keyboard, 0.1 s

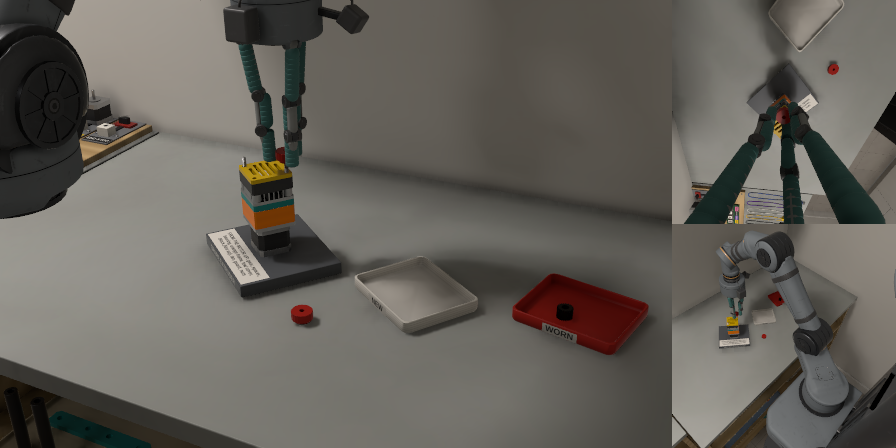R -71 381 940, 0 100 -1, 43 -1 -90, 23. Base. Camera 535, -1 46 89, 100 3 0

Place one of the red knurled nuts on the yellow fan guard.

> f2 x10
